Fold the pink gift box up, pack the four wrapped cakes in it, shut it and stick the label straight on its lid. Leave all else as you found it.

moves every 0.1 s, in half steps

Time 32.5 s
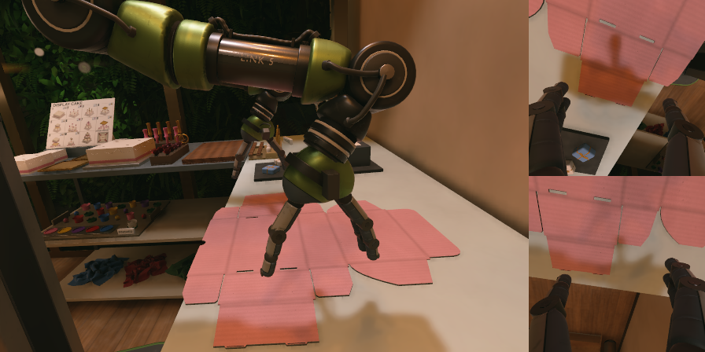C519 R513559336500600500598500521126t500425646i512574647m488574647e449475347 L492559444500600500402500479126t500575645i512426647m488426647e428473454

R496498501 L496498501
hold
hold
hold
R498496501
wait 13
R501496504500504497500t500501500i500499500m500499500 L499494506500496497500t500499500i500501500m500501500
R522484521496522485500t500509500i500491500m500491500 L515482521502478493500t500491500i500509500m500509500
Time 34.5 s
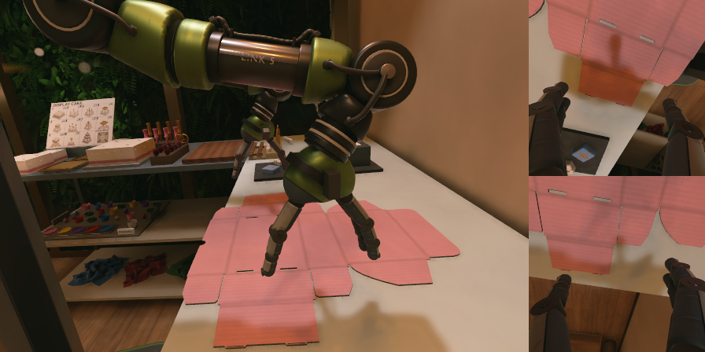C519 R514559336500600500598500521126t500425646i512573647m488573647e449475347 L492559444500600500402500478126t500575645i512426647m488426647e428473454

R549468540493544472500t500512500i500488500m500488500 L534464542504454486500t500488500i500512500m500512500
R569446562494570461500t500511500i500489500m500489500 L549444566504430483500t500489500i500511500m500511500
R576430580497588456500t500510499i500490499m500490499 L553428583503412482500t500489500i500511500m500511500
R567410598504604461500t500511500i500489500m500489500 L547410596502398483500t500489500i500511500m500511500
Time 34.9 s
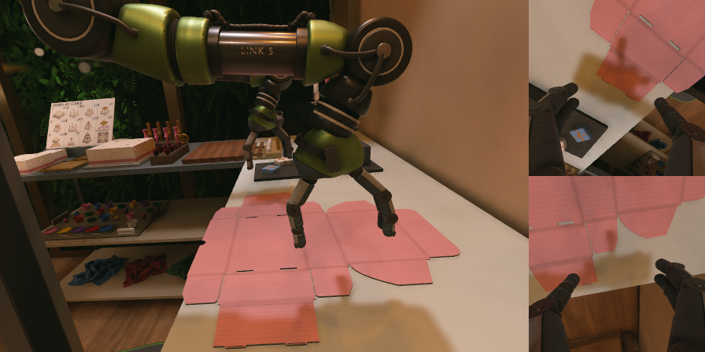C519 R525552344518598494597481488104t500439646i512560647m488560647e446477349 L500551453508600504415509447104t500562646i512440647m488440647e425475460

R550398612513612469500t500511500i500489500m500489500 L534398601496390485500t500489500i500511500m500511500
R523386626524614483500t500512500i500488500m500488500 L517386600490390490500t500489500i500511500m500511500
R496380637535610495500t500511497i500489496m500489496 L502382594484392493500t500489498i500511497m500511497
R467380643543600509500t500511493i500489492m500489492 L488380583479398497500t500489494i500511493m500511493
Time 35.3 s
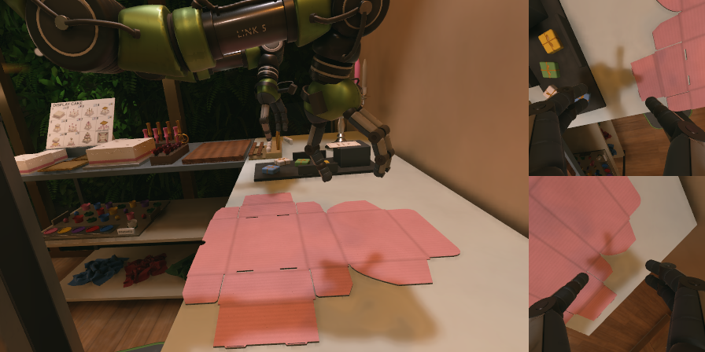C519 R531534364525596488567474430075t500453645i512545646m488545646e442481354 L505533469511599506464510407077t500548646i512454646m488454646e419480469

R448382641546588519500t500512486i500487485m500487485 L476386572474408500500t500488488i500512487m500512487
R436390630546572527500t500512486i500488487m500488487 L469396557473422502500t500488485i500512486m500512486
R434404611540556530500t500511490i500489491m500489491 L467410542476438502500t500489489i500511490m500511490
R452436573528534521500t500511496i500490497m500490497 L475442523483460501500t500489494i500511495m500511495
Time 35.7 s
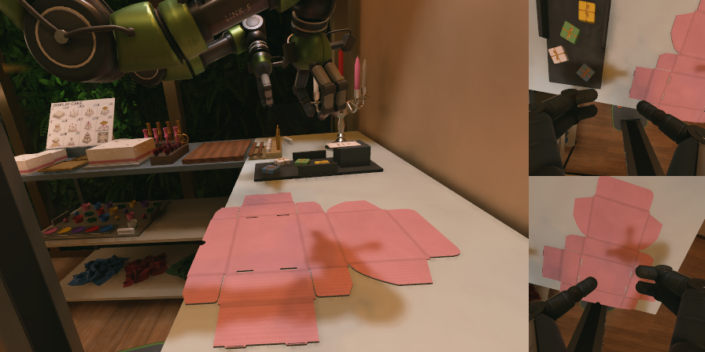C519 R522516387511599504529501404045t500468631i512530631m488530631e438483358 L500516480510599497512495401046t500533631i512469632m488469632e413483475

R472466536516516513500t500502498i500499499m500499499 L486470509t500501500i500498500m500498500
R490488510507506505500t500510496i500493498m500493498 L496490501t500494497i500505498m500505498
Rt500502500i500499500m500499500 Lt500496500i500503500m500503500
Rt500510497i500493498m500493498 Lt500493497i500505498m500505498
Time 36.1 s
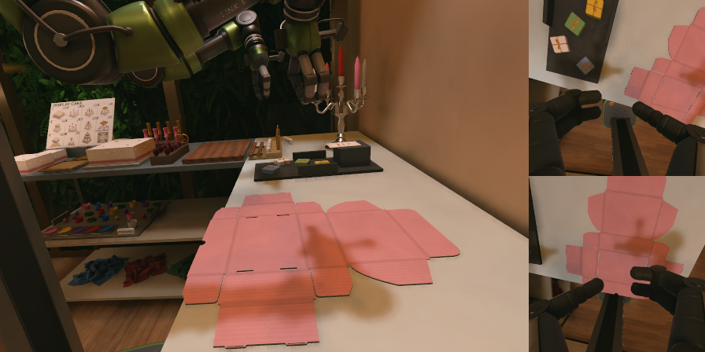C519 R519512392506599510522509403030t500476628i512524630m488524630e437484358 L499512481510599493520491402035t500526629i512474630m488474630e411484476

Rt500500502i500499501m500499501 L497498500500500500500t500487494i500509497m500509497
Rt500505498i500496499m500496499 Lt500498500i500501500m500501500
Rt500497502i500501501m500501501 Lt500494498i500506499m500506499
R494498499 Lt500505504i500498502m500498502
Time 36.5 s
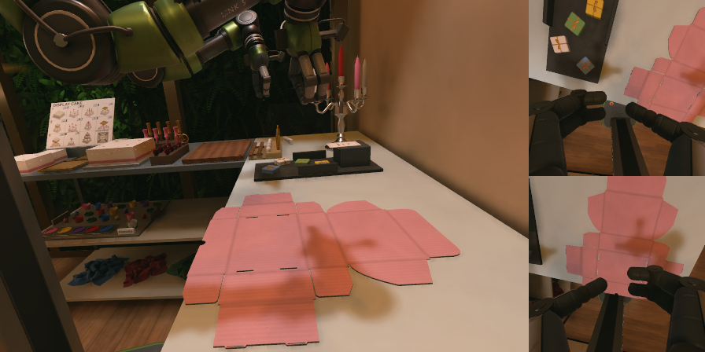C519 R519512392506599510522509403024t500480628i512521630m488521630e437484358 L499512481510599493520491402023t500519627i512479629m488479629e411484476

hold
R496498498
hold
hold
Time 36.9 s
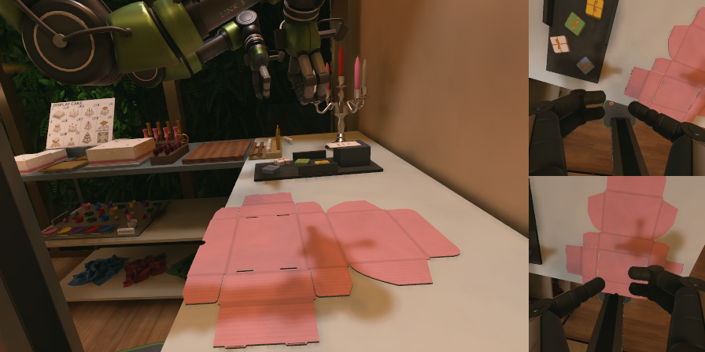C519 R518512392506599510522509403028t500477629i512522630m488522630e437484358 L499512481510599493520491402027t500523629i512478630m488478630e411484476

B500498495
B500494482
B499489464
B498484449
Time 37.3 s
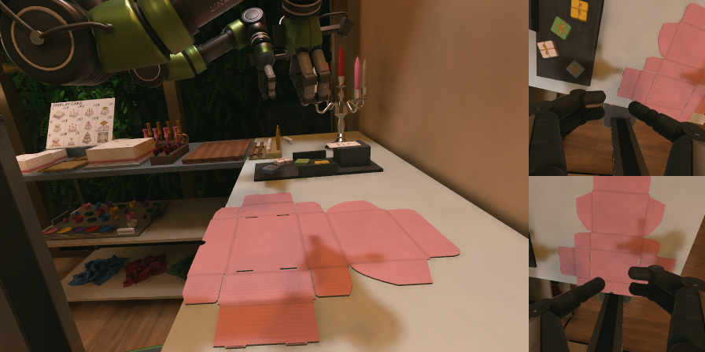C519 R518512378507599509515508401028t500477629i512522630m488522630e435484352 L505512469510599492513491401028t500523629i512478630m488478630e415484470

B498481441
B498481443
B498485453
B499491470
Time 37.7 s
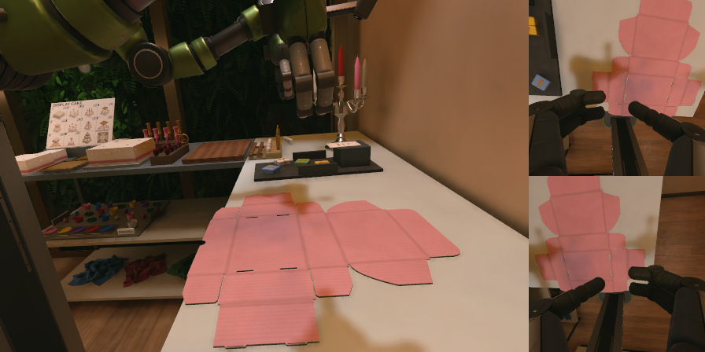C519 R513512343508599510499510400028t500477629i512522630m488522630e426484332 L514512435508599492498492400028t500523629i512478630m488478630e426484452

hold
hold
hold
hold
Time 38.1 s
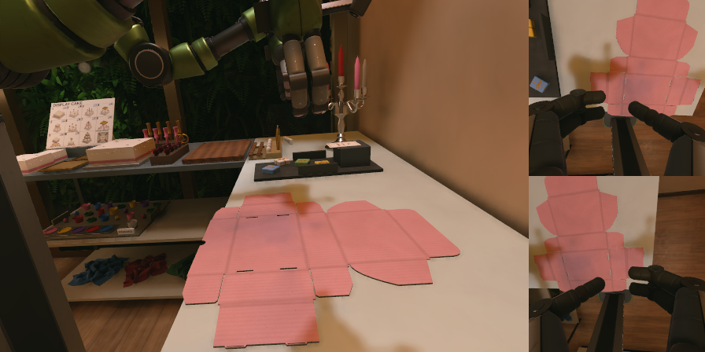C519 R512512345508599508499509400028t500477629i512522630m488522630e425484331 L514512437508599491497491400028t500523629i512478630m488478630e427484451

L498498491
hold
hold
hold
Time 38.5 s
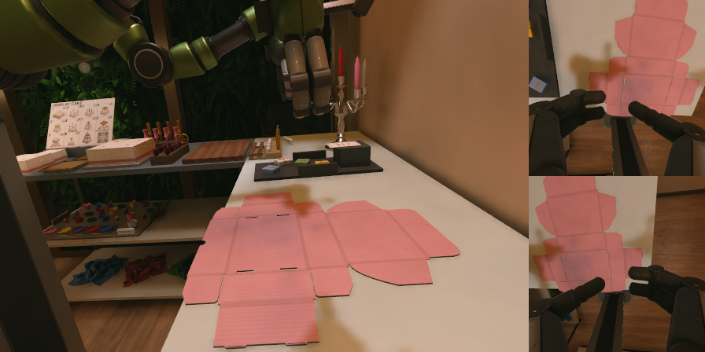C519 R512512343508599509499509400028t500477629i512522630m488522630e425484330 L514512434508599491497492400028t500523629i512478630m488478630e427484450

hold
hold
hold
hold
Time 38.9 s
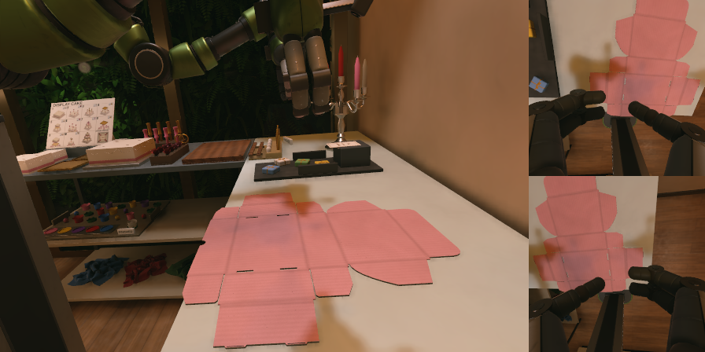C519 R512512344508599509499509400028t500477629i512522630m488522630e425484330 L514512435508599491497491400028t500523629i512478630m488478630e427484450

hold
R496500498 L496500498
R497508500e504508499 L497508500e503508500
R497522500e504522499 L497522500e504522499
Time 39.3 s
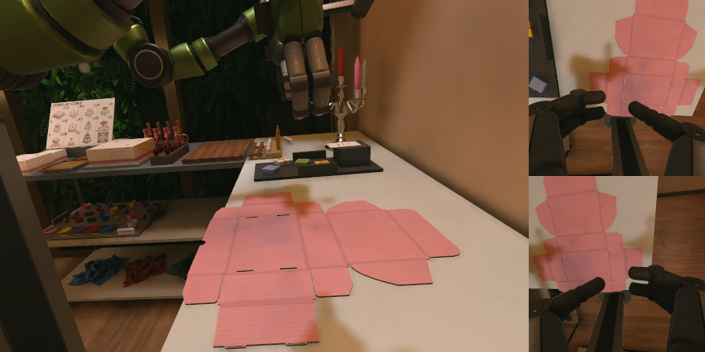C519 R512513344508599509499509400028t500477629i512522630m488522630e425484330 L514513435508599491497491400028t500523629i512478630m488478630e427484450

R498540501e504538499 L498540501e504538499
R498554501e503548500 L498554501e503548500
R498564501e500552500 L498564501e500552500
R497562500e500552500 L497562500e500552500
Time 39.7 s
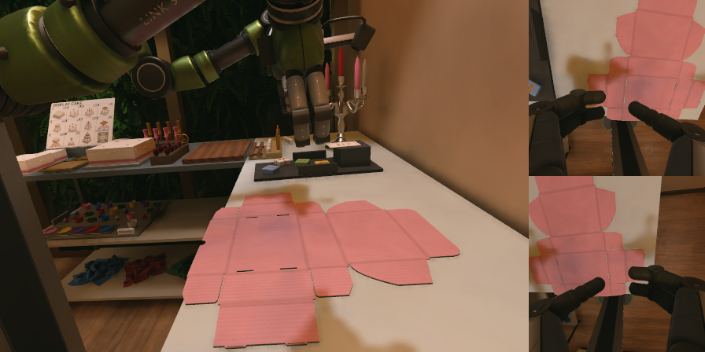C519 R512522344508599509499509400028t500477629i512522630m488522630e424492330 L514522435508599491497491400028t500523629i512478630m488478630e427491450

R497556500e502550499 L497556500e502550499
R497548500e504550499 L497548500e504550499
R497548500e504550499 L497548500e504550499
R497548500e504550499 L497548500e504550499
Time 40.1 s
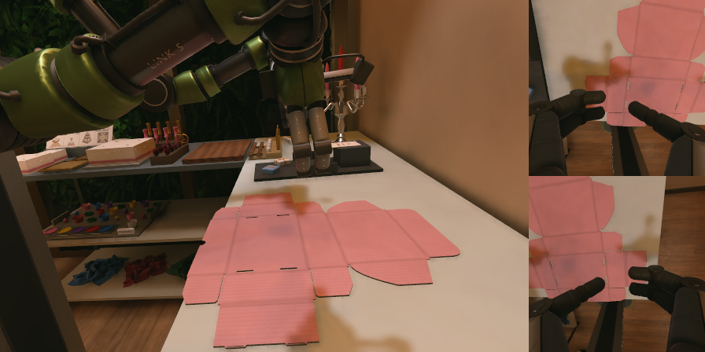C519 R512531344508599509499509400028t500477629i512522630m488522630e424500330 L514531435508599491497491400028t500523629i512478630m488478630e427500450

R497550500e504550499 L497550500e503550500
R497550500e504550499 L497550500e503550500
R497552500e503550500 L497552500e503550500
R497546500e504550499 L497546500e504550499
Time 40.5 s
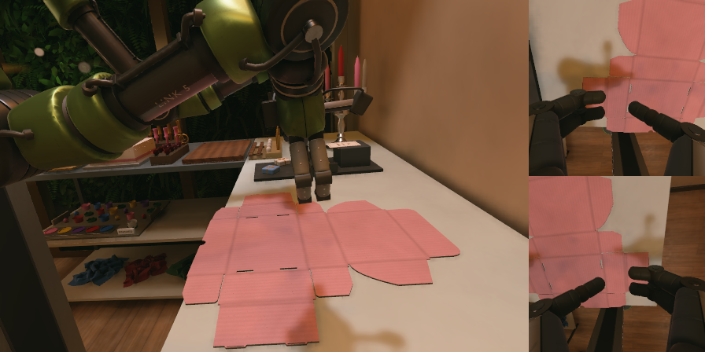C519 R512540344508599509499509400028t500477629i512522630m488522630e424509330 L514540435508599491497491400028t500523629i512478630m488478630e427509450

R497536500e507548499 L497536500e507548499
R497520500 L497520500
hold
hold
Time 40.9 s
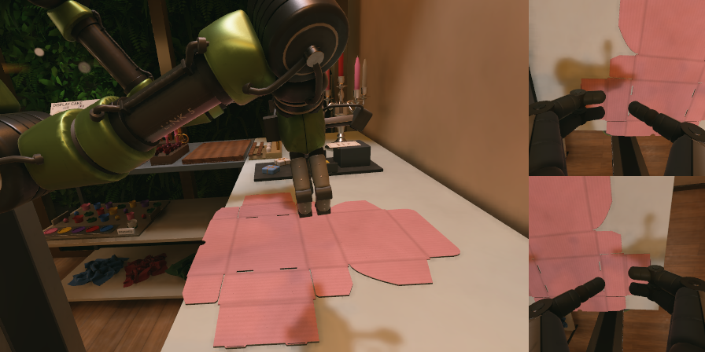C519 R512543344508599509499509400028t500477629i512522630m488522630e425516330 L514544435508599491497491400028t500523629i512478630m488478630e427515450

hold
R506530501503500503500 L506530501498500501500
R515564503504500505500 L515562503497500505500
R525602503506500508500 L524600504494500508500
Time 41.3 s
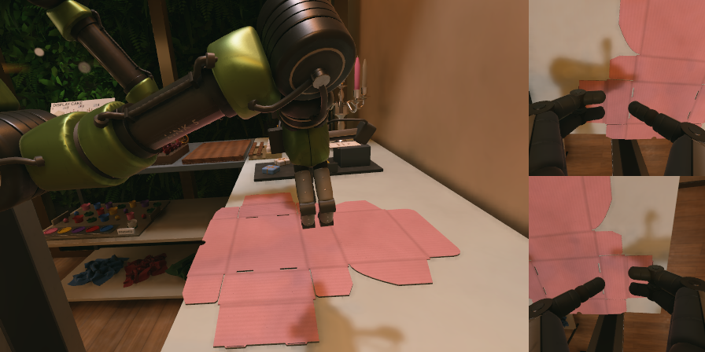C519 R513549344507599510499510401028t500477629i512522630m488522630e425515330 L515550435507599490497490401028t500523629i512478630m488478630e428515451

R531622503508500509500 L529620504492500509500
R530630502508500509500 L529630504492500509500
R525628503508500506500 L525628505494500508500
R517606502505500503500 L517606504494500505500
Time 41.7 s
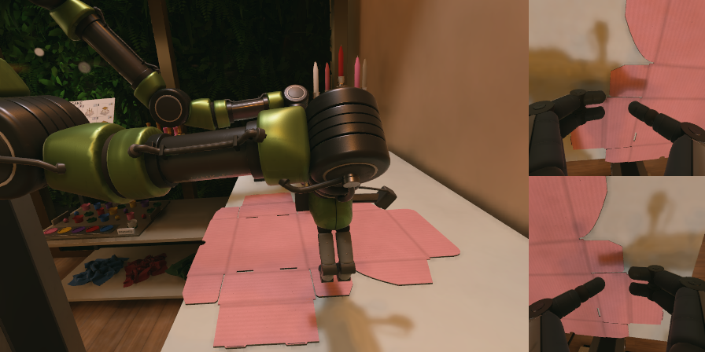C519 R519571345501599515498515401028t500477629i512522630m488522630e431511329 L521571436501599485498485401028t500523629i512478630m488478630e433511452

R508584501504500502500 L507584502497500503500
R501560502 L501560502
R498546501 L499546498
R497532500 L499532498
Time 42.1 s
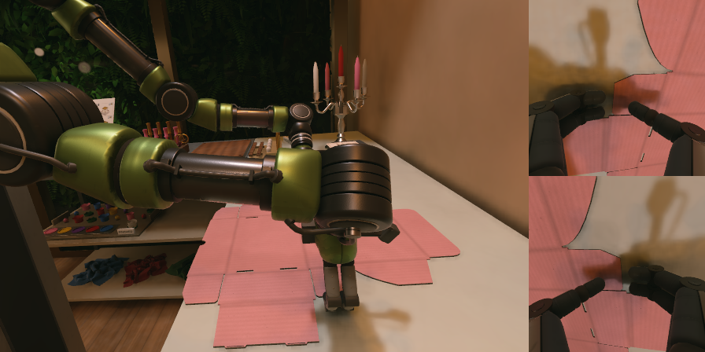C519 R520582345500599516498516401028t500477629i512522630m488522630e435508328 L521582436500599484498484401028t500523629i512478630m488478630e438507453

R498522501 L497522500
R497512500 L497512500
hold
R496504501 Li500499501m500499501
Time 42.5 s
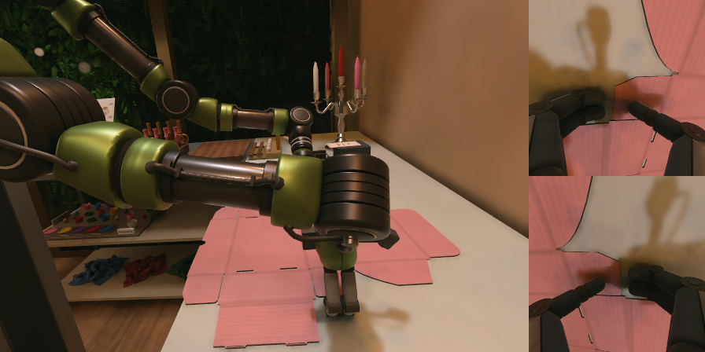C519 R520584345501599516498516401028t500477629i512522630m488522629e436507328 L522584436500599485498485401027t500523629i512479630m488479629e439506453

Ri500501501m500501501
Rm500501502 Lm500499502
Ri500501502 Li500499502
Li500498502m500498502
R495504504 L496504495m500498502
R497504505i500502502m500502502 L496504493m500498502
R498504510 L497504490i500498502
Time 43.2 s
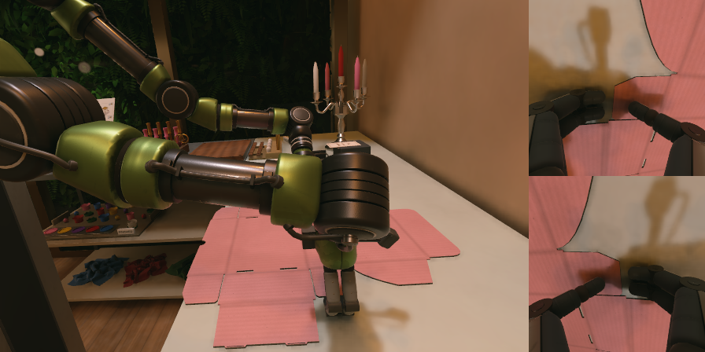C519 R520583345501599515498515401028t500477629i512522630m488522630e436507328 L522583436500599485498485401028t500523629i512477630m488478630e439506453

R497504513 L497504487
R496504517 L497504484m500499502
R497504518 L496504483
R495506519 L495504481
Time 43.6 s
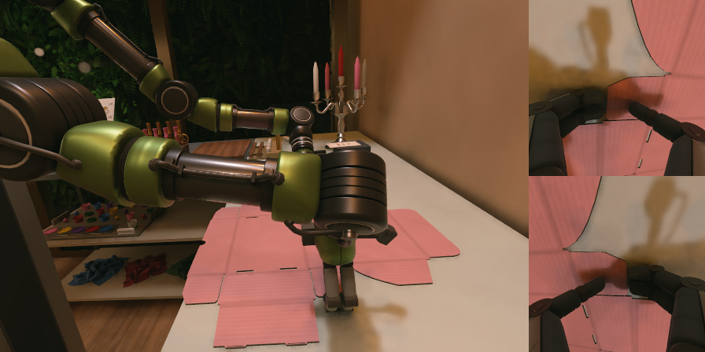C519 R520583347501599515498515401029t500477629i512523631m488523631e436507329 L522583434500599485498485401029t500523629i512477631m488477631e439507452

R496506517 Li500500501
L494506489
R495502507i500500501 L495502494m500500501
R494494505498500501500m500499501 L495494494501500502500
